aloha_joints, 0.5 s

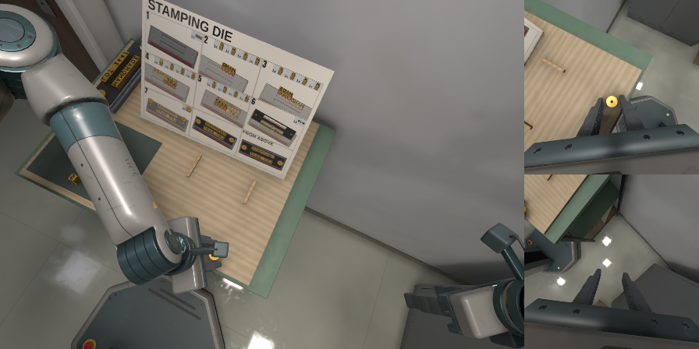R joints 99 74 -90 110 95 -97 -2, 511 -475 205, 0 1 -100, 61 -79 0, 50. L joints 87 7 -109 127 59 -72 76, 405 -94 30, 19 -23 -96, -77 -64 0, 38. Torso joints 730. Base. Camera 381 -155 717, 35 7 -94, 46 -88 10
[1.519, 0.120, -1.894, 2.212, 1.023, -1.260, 1.331, 0.30, 1.734, 1.296, -1.571, 1.913, 1.666, -1.695, -0.038, 0.39, 0.730, 0.000, 0.000, 0.000]

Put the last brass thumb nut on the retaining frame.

[1.526, 0.121, -1.886, 2.215, 1.036, -1.262, 1.328, 0.00, 1.734, 1.295, -1.571, 1.912, 1.666, -1.695, -0.038, 0.39, 0.730, 0.000, 0.000, 0.000]
